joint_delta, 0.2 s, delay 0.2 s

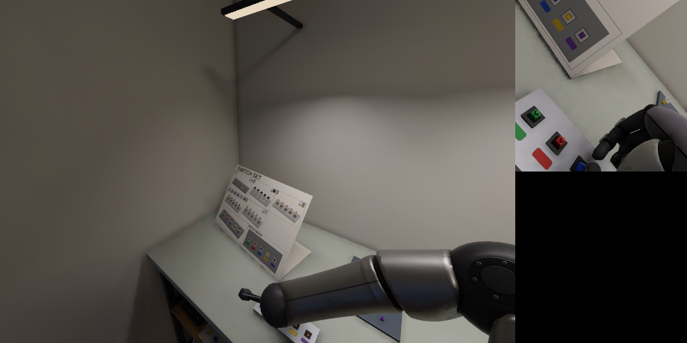R joints 132 17 43 118 -103 -63 130, 476 -48 29, 3 5 -100, 84 -54 0, 1, tips 15 27 91, 16 45 92, 5 37 61, -8 34 54. Torso joints 710. Base. Camera 144 6 562, 93 7 -36, 7 -100 0

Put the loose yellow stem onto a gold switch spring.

R514590446437496543364515t499492500i498514500m500500501r500500501 B500500500
